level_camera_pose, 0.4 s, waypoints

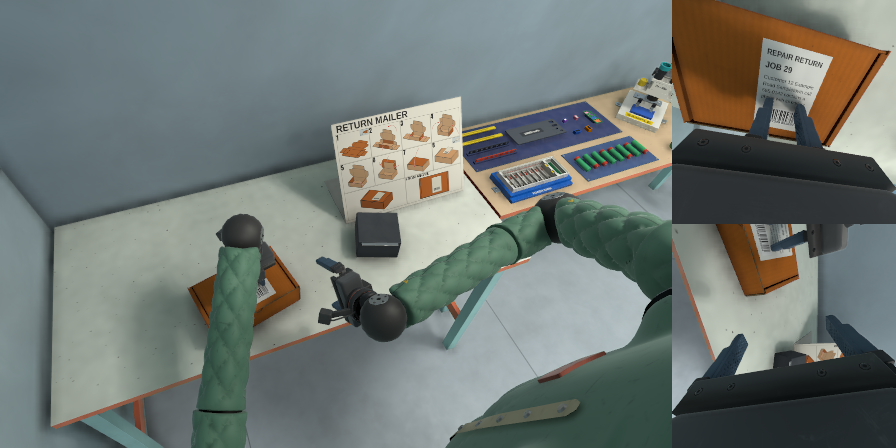R 17 841 490, -47 57 67, -32 -82 47, 110. L -170 923 532, 0 100 0, 82 0 58, 30. Base. Camera 1007, 3 78 62, 100 -4 0
R504710373453557567468418547110 L458731383500600500582500558030 B500500500

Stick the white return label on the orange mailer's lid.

L458730382500600500582500558030
